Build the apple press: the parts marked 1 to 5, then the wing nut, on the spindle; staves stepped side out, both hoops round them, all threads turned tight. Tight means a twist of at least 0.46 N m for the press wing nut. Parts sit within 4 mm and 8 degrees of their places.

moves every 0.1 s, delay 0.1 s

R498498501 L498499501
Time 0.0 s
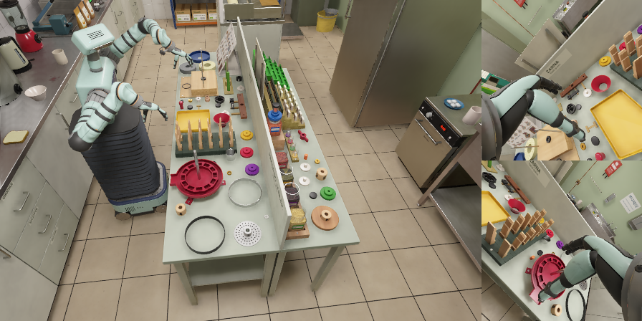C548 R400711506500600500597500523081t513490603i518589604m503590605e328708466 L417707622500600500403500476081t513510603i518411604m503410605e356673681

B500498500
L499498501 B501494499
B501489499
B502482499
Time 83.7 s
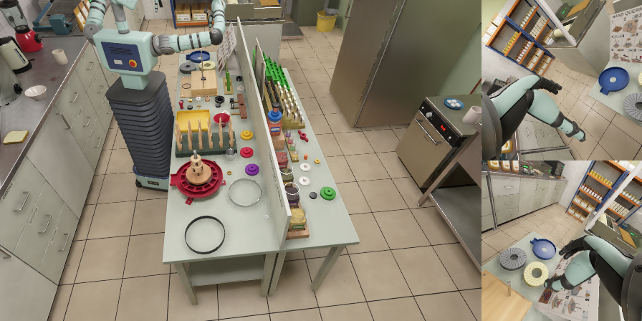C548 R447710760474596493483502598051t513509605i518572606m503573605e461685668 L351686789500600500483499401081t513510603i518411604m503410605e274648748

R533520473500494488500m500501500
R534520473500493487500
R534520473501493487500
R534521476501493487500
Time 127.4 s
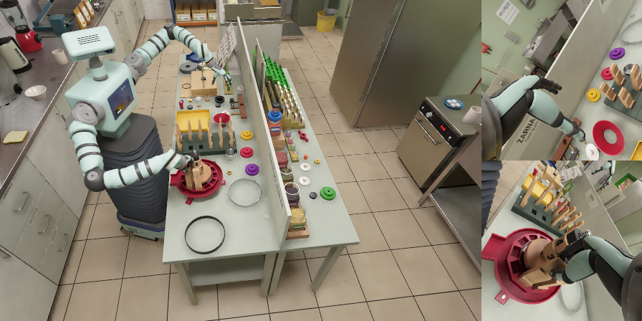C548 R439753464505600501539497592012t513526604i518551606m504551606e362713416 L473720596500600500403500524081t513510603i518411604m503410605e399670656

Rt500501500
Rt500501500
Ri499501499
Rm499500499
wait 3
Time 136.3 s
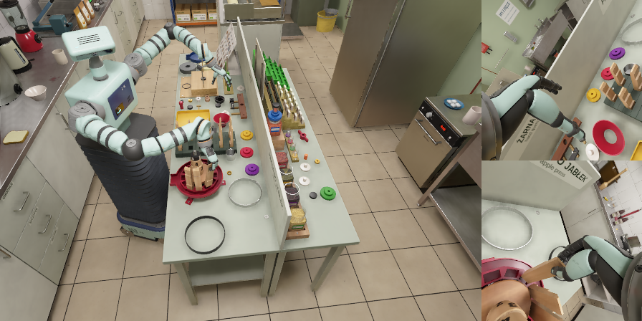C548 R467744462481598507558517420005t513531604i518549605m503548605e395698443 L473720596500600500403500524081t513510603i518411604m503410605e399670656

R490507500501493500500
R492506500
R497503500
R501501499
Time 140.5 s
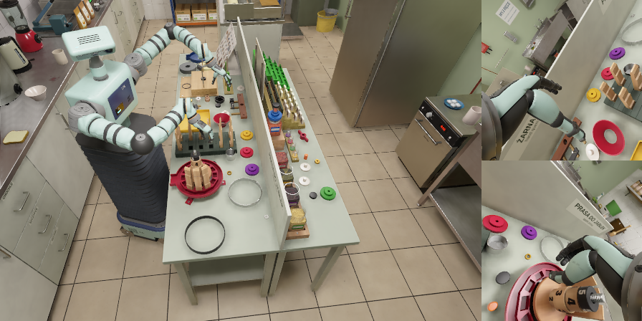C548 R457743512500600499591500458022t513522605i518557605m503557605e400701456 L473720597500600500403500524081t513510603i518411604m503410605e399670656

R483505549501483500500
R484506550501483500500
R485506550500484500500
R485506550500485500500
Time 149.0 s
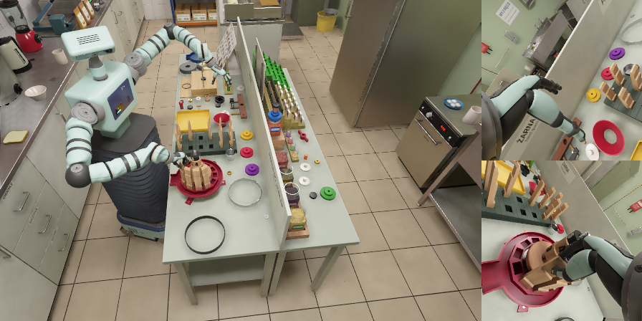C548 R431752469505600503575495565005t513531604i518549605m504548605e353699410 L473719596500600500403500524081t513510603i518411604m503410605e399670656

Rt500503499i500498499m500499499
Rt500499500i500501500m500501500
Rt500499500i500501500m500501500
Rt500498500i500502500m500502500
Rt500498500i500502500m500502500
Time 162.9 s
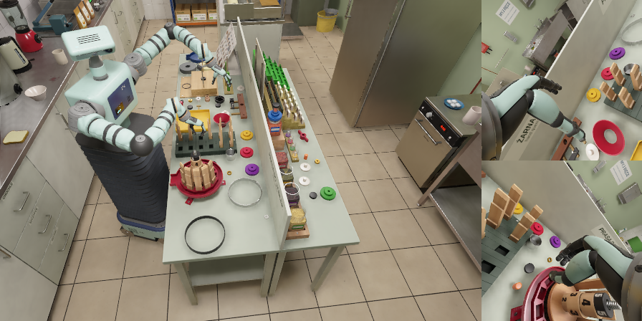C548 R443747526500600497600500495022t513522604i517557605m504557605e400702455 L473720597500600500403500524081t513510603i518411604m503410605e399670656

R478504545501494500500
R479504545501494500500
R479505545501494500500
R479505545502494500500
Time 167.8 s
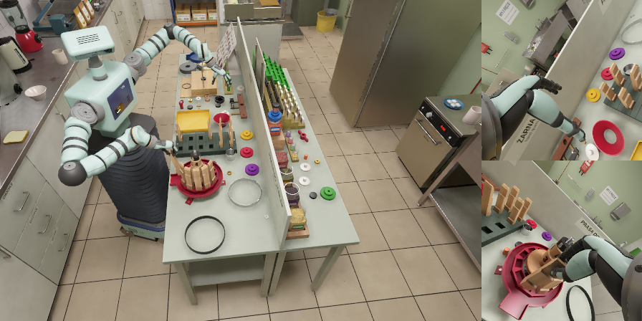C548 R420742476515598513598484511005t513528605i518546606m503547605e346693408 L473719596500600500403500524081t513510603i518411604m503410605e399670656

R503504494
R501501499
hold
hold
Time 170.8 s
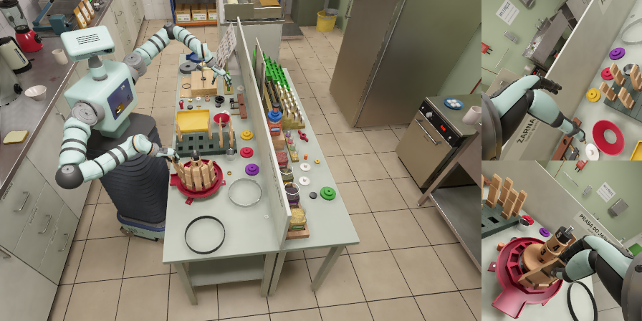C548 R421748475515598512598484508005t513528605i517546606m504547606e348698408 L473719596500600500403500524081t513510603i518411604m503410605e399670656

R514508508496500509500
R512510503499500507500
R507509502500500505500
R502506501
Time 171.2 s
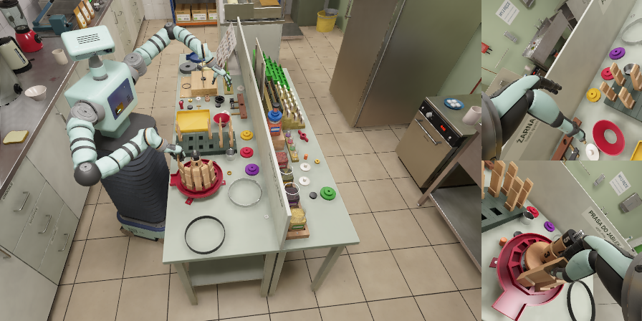C548 R427751479503600505600497509005t512528605i517545606m504547606e361701413 L473720597500600500403500524081t513510603i518411604m503410605e399670656

R499503500500500501500
hold
hold
R498498499500500499500
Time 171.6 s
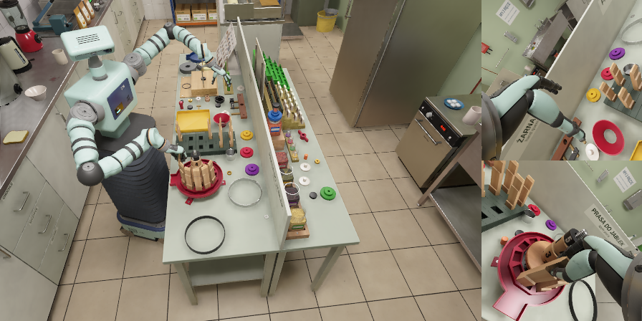C548 R428751479502600505600498509005t512528605i517545605m504547606e362701414 L473719596500600500403500524081t513510603i518411604m503410605e399670656

R496493497500501497500t503515495i500490496
R493493495500501495500
R491494495500501494500
R490495495500501493500
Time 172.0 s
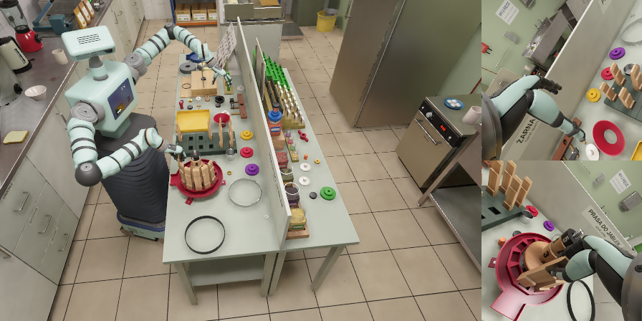C548 R426750478507600505599493507006t513528605i518545606m504547606e358700412 L473720596500600500403499524081t513510603i518411604m503410605e399670656

R490495495500501493500
R490496494500501494500
R492497495500501494500
R494497497500501495500t503516495m499495497
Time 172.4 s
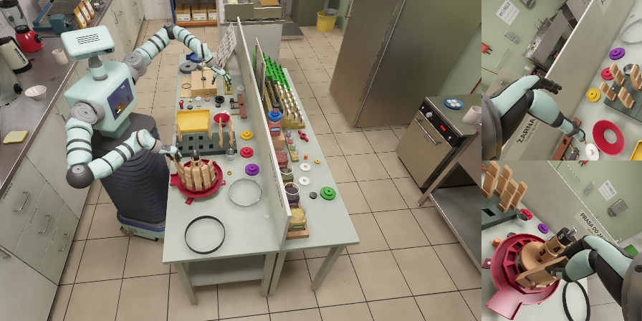C548 R423748475517599504598483506006t513528605i518545606m504547606e351700409 L473719596500600500403500524081t513510603i518411604m503410605e399670656

R496498498
R498498499500500499500
hold
hold
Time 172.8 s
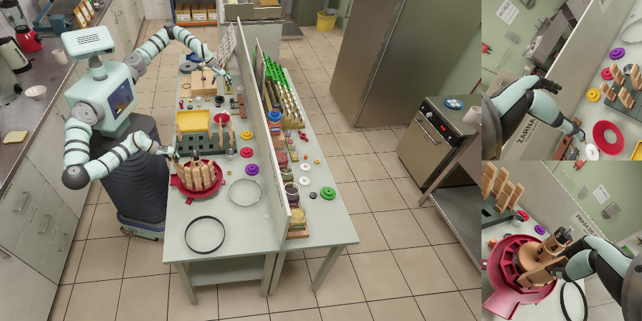C548 R422748475520598504598480505005t514528605i518545606m503546605e349700409 L473719596500600500403500524081t513510603i518411604m503410605e399670656

hold
hold
R500502501502498500500
R502506503504496500500
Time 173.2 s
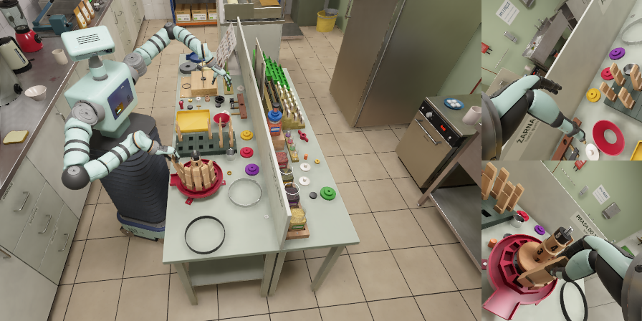C548 R422748475520598505598480506005t514528605i518545606m503546605e349700409 L473719596500600500403500524081t513510603i518411604m503410605e399670656

R502505502
R500503500
R497501498
R495500497
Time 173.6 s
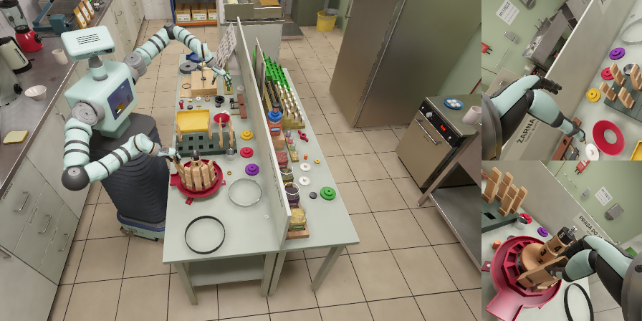C548 R423751475520598509598480508005t514528605i518545606m503546605e348702409 L473720596500600500403500524081t513510603i518411604m503410605e399670656

R496500497499500501500
R498500499497500502500
R502501507493501503500
R506503515490501505500
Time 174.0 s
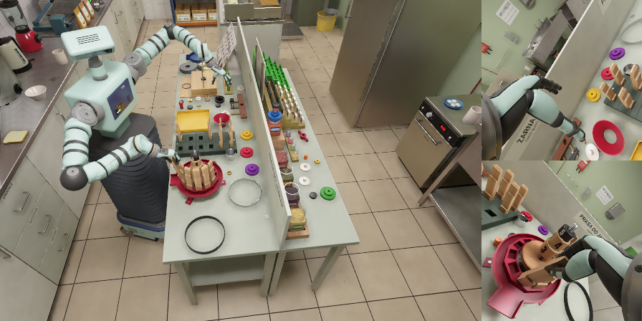C548 R422751475518598505598482508005t514528605i518545606m503546605e351702410 L473719596500600500403500524081t513510603i518411604m503410605e399670656

R511504513492500508500
R513505507496500509500
R510506503499500507500t501516494m501496498
R505506502500500505500
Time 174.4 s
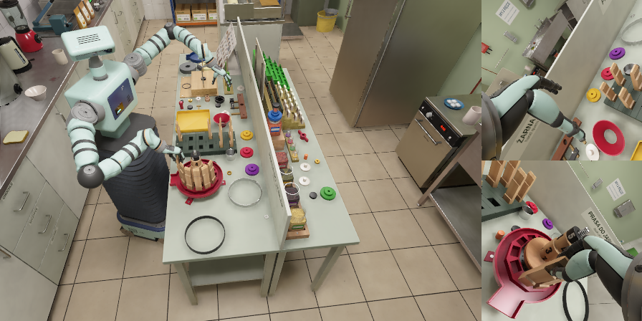C548 R426754479506600496599494509005t514528605i518545606m503546605e363704415 L473720596500600500403500524081t513510603i518411604m503410605e399670656

R502503501
hold
hold
hold
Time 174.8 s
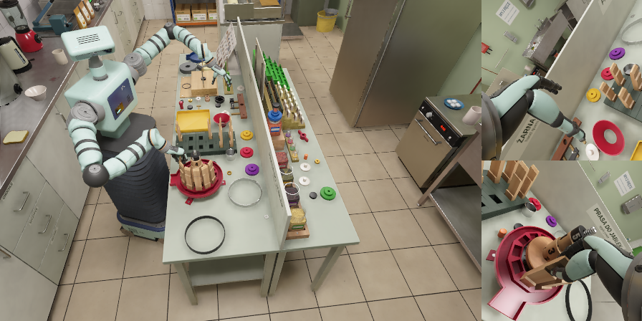C548 R428756479503600496600497509005t513528605i518545606m504547605e364705415 L473719596500600500403500524081t513510603i518411604m503410605e399670656

Rt501508498i499495498m500498499
Rt500500501i500499500m500499500
Rt500499500i500501500m500501500
Rt500499500i500502500m500502500
Rt500499499i500502500m500503500
Rt500498500i500503500m500503500
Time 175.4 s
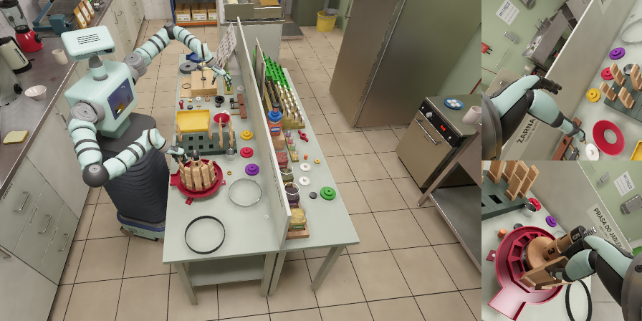C548 R428756479503600496600497509009t513526605i518548606m504548605e364705415 L473720596500600500403500524081t513510603i518411604m503410605e399670656

Rt500496500i500503500m500504500
Rt500498500i500505500
Rt500500499
Rt500502500
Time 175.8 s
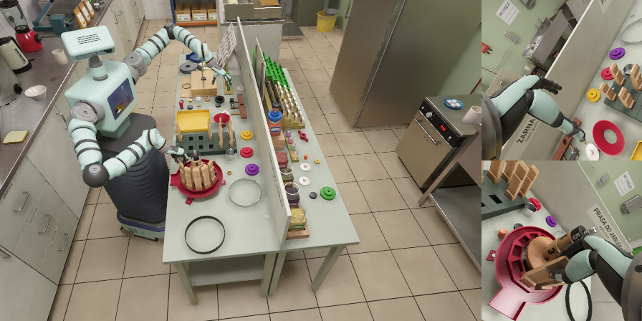C548 R428756479503600496600497509016t513523605i518552606m503552605e364705415 L473720596500600500403500524081t513510603i518411604m503410605e399670656

Rt500502500m500501500
hold
hold
R498487500t500499500i499502500m500502500
R498475503
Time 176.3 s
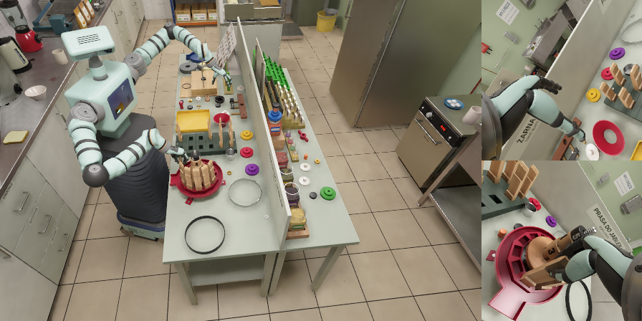C548 R428755479503600496600497509015t513525605i518553606m503553605e364704415 L473720596500600500403500524081t513510603i518411604m503410605e399670656

R501474518t500497500i500503500m500503500e519485508
R503480534
R505487546500499501500
R506494551501499501500
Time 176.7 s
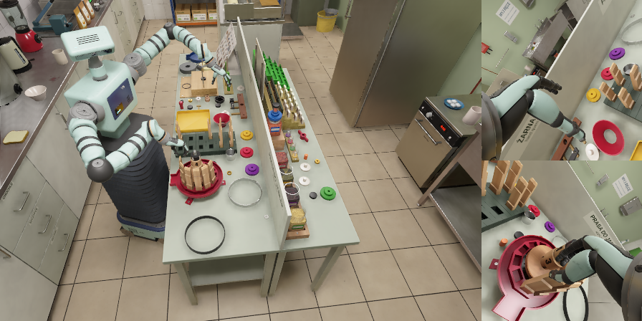C548 R428747487504600496600497509020t513523605i518556606m503556605e371700419 L473719596500600500403500524081t513510603i518411604m503410605e399670656

R507498552
R508499552501500500500
R511500551501500500500
R514501549501499501500
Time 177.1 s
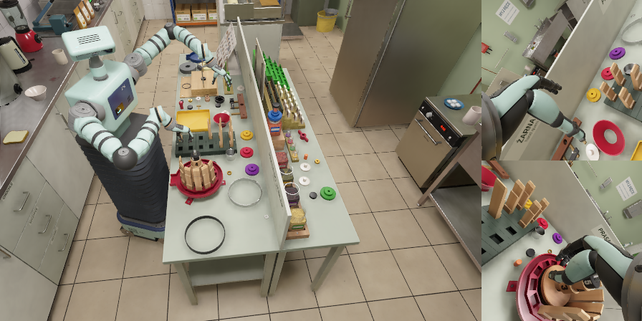C548 R432746513502600496600498510022t513522605i518557606m503556605e393702441 L473720596500600500403500524081t513510603i518411604m503410605e399670656

R518502548502499501500
R520503547
R520504547
R519504547
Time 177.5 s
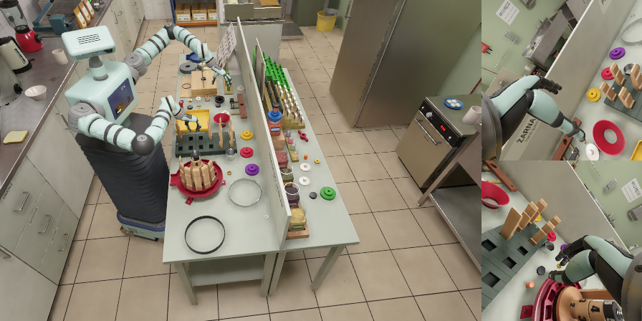C548 R440747535500600497599500510022t513522605i518557606m503556605e402703462 L473720597500600500403500524081t513510603i518411604m503410605e399670656

R519504547502499500500
R519505547
R519507544
R517508540502500499500
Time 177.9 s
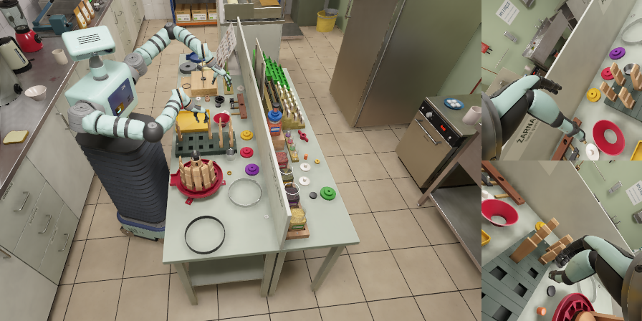C548 R448750556499600498599501511022t513522605i518557606m503556605e404705484 L473720597500600500403500524081t513510603i518411604m503410605e399670656

R512508528
R507508516e498498521
R503505506e500493510
Re501494504
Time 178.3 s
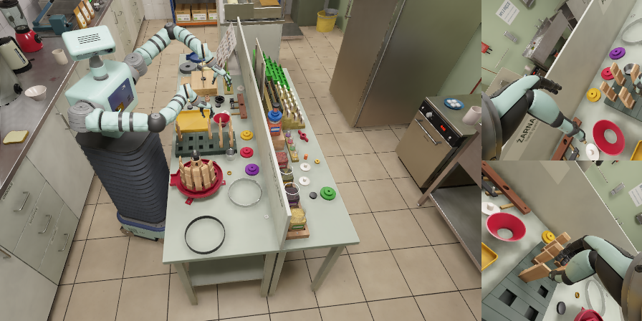C548 R453754567499600499599501511022t513522605i518557606m503556605e403705494 L473720597500600500403500524081t513510603i518411604m503410605e399670656

hold
R499498499
hold
hold
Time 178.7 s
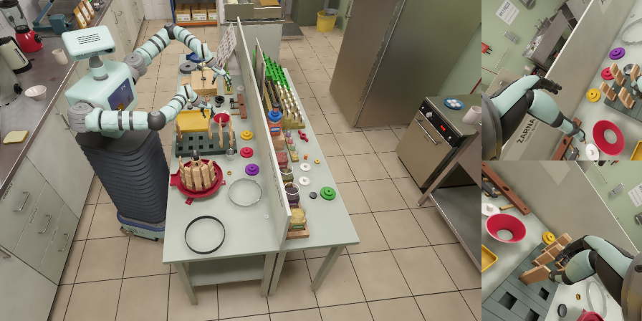C548 R453755568500600500599500511022t513522605i518557606m503556605e404704495 L473720596500600500403500524081t513510603i518411604m503410605e399670656

hold
hold
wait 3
R498499498
hold
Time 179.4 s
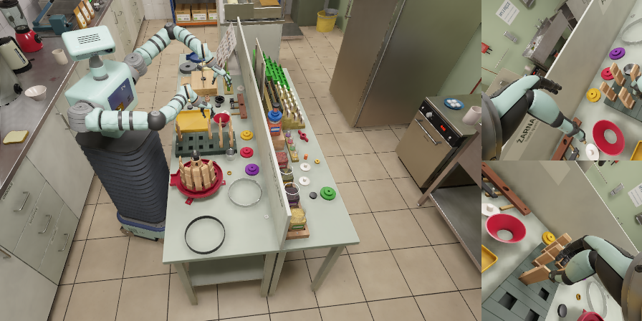C548 R453755568500600500599500511022t513522605i518557606m503556605e404704494 L473720597500600500403500524081t513510603i518411604m503410605e399670656

hold
hold
R498508499e500499502
R497518499500499500500t500505500i500495500m500497500e500498504
R498521499t500507500i500493500m500495500e500498505
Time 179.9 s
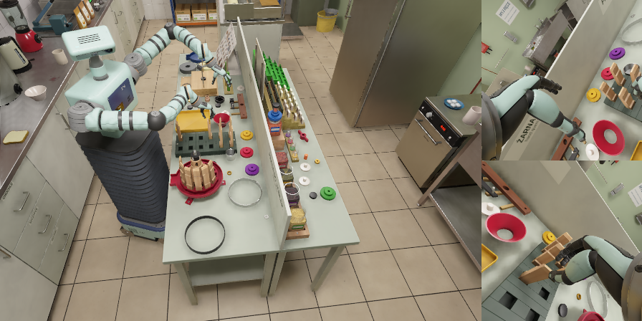C548 R453757567500600500599500511022t513522605i518557606m503556605e404703495 L473720597500600500403500524081t513510603i518411604m503410605e399670656

R499518499i500492500m500495500e499498506
R499510499t500506500i500492499m500495500e499500505
Rt500506500i500492500m500495500
R498499499t500501499i500497499m500495499
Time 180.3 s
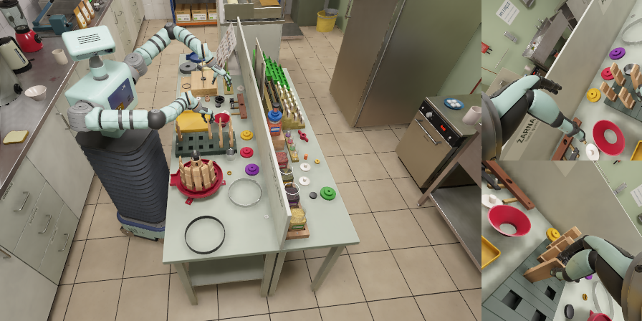C548 R453765567500600500599500512009t513528605i518549606m503551605e403703496 L473719597500600500403500524081t513510603i518411604m503410605e399670656

Rm500494500
Rt500507498i499494498m500499499
Rt501514496i499491497m500499499
Rt501519494i499489496m500498498
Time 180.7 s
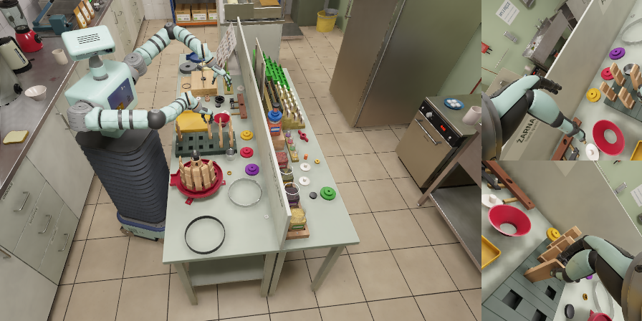C548 R453765567500600500599500512007t513528605i518547606m503548606e403703496 L473720597500600500403500524081t513510603i518411604m503410605e399670656

Ri499488496m500496498
R498497499
R498488499
R499477499t502517494
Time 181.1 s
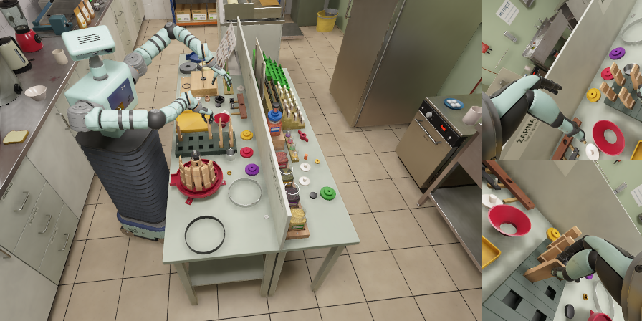C548 R453764567500600500599500512006t512530605i519546606m503549605e404702496 L473720597500600500403500524081t513510603i518411604m503410605e399670656

R499470499
R499468497
R504473483499500501500
R510479468
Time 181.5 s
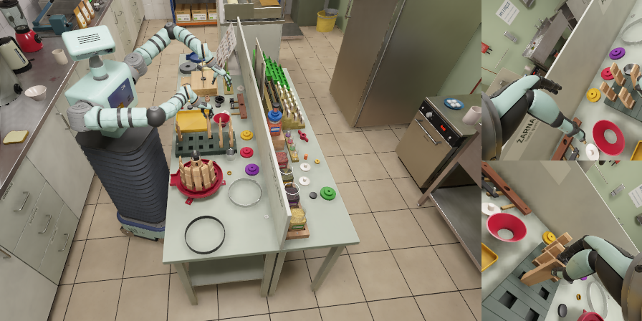C548 R453752566500600499599500512006t512529605i519546606m503549605e405695492 L473720597500600500403500524081t513510603i518411604m503410605e399670656

R515484458499500502500
R516487454498500503500
R516489453497500503500t504517494
R517490453497501503500e498492473
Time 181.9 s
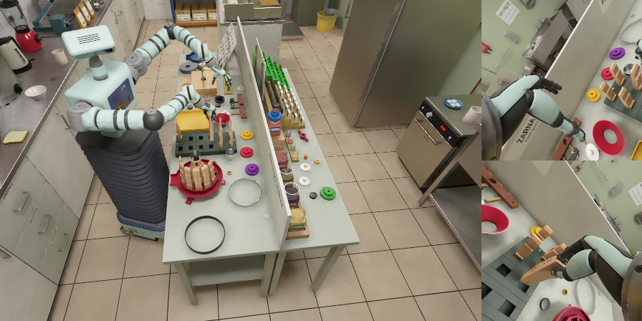C548 R460747551497600498599503512006t512529605i519546606m503549605e406693481 L473720596500600500403500524081t513510603i518411604m503410605e399670656

R516490453497501503500
R515490452497500503500
R513492451497500504500
R510493450497500504500
